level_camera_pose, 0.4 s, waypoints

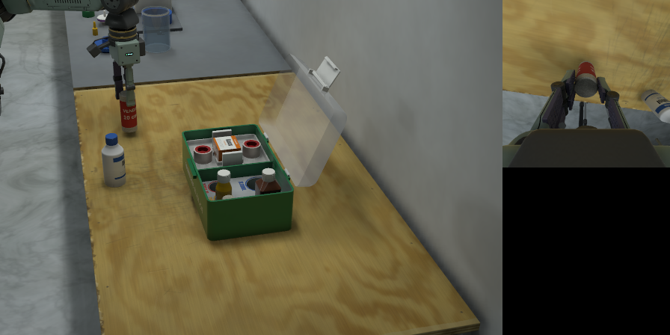R -283 775 1626, 0 100 0, 42 -1 -91, 37. Base. Camera 883, 1 51 86, 100 -2 0
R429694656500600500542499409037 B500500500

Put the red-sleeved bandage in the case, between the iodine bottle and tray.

R444674637500600500570500429036
